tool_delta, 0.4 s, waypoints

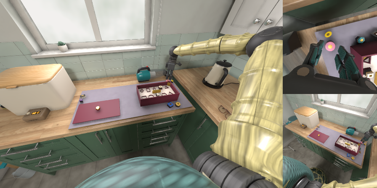R 266 494 797, 0 100 0, -30 0 -95, 45. Base. Head -20 42. Camera 582, 0 67 74, 100 0 0

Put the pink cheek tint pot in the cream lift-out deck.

R499501547500500500500 B500500500
